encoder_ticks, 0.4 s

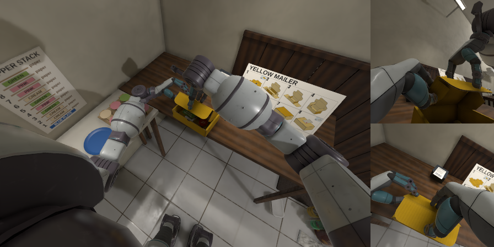R joints 61 14 -67 106 28 -105 90, 584 138 970, -16 16 -97, 94 -29 -20, 61, tips 21 17 153, 30 98 155, 6 99 154. L joints 22 20 4 78 117 -70 -52, 655 212 931, 6 -93 -36, -68 22 -70, 5, tips 20 -38 153, 29 -64 154, 6 -63 153. Torso joints 555. Base. Camera 112 23 1521, 51 18 -84, 34 -94 0
2744,2204,1283,3257,2367,853,3077,61,21,17,153,30,98,155,6,99,154,2296,2280,2091,2937,3378,1250,1454,5,20,-38,153,29,-64,154,6,-63,153,555,0,0,2048

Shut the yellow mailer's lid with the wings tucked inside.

2743,2204,1283,3256,2368,853,3078,60,21,17,153,30,98,155,6,98,155,2318,2296,2102,2891,3389,1220,1443,13,20,-33,153,30,-71,154,6,-69,153,555,0,0,2048
